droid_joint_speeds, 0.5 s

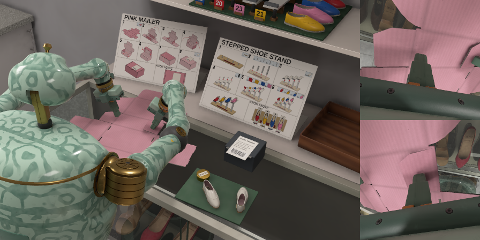R joints 79 3 -58 39 108 -99 55, 626 -26 20, -4 42 -91, 7 -90 -42, 0. L joints 87 25 -81 61 121 -92 65, 617 141 34, 3 -32 -95, 7 -95 32, 0. Torso joints 315. Base. Camera -617 -700 1105, 73 33 -60, 42 -91 2

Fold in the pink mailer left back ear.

[0.00, 0.00, 0.00, 0.00, 0.00, 0.00, 0.00, 1.00, 0.10, 0.11, -0.24, 0.08, -0.15, -0.29, 0.17, 1.00, 0.000, 0.000, 0.000, 0.000]
